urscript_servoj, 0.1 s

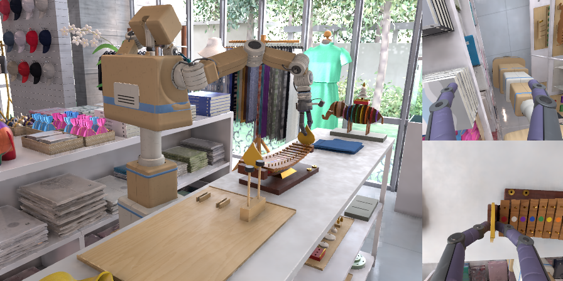R joints 112 11 117 66 60 32 3, 428 -570 153, 1 -14 -99, -100 -6 0, 4, tips 0 -11 145, 0 10 146. L joints 130 35 -104 118 -84 32 -99, 333 240 254, 0 0 -100, 0 -100 0, 126, tips 0 75 146, 0 -74 147. Torso joints 565. Base. Camera -943 -1289 498, 70 67 -25, 69 -72 1
servoj([1.9623, 0.1994, 2.0351, 1.1598, 1.0498, 0.5672, 0.0505]) # right
rq_move(247) # right
set_thumb([0.000, -0.011, 0.145]) # right
set_index([0.000, 0.010, 0.146]) # right
servoj([2.2634, 0.6052, -1.8100, 2.0508, -1.4588, 0.5647, -1.7303]) # left
rq_move(0) # left
set_thumb([0.000, 0.075, 0.146]) # left
set_index([0.000, -0.074, 0.147]) # left
set_torso([0.565])
set_base([0.000, 0.000, 0.0000])

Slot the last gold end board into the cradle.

servoj([2.0050, 0.2006, 2.0208, 1.1539, 1.0735, 0.6065, 0.0561]) # right
rq_move(206) # right
set_thumb([0.000, -0.026, 0.145]) # right
set_index([0.000, 0.025, 0.146]) # right
servoj([2.2640, 0.6058, -1.8093, 2.0525, -1.4589, 0.5652, -1.7291]) # left
set_base([0.000, 0.000, -0.0002])
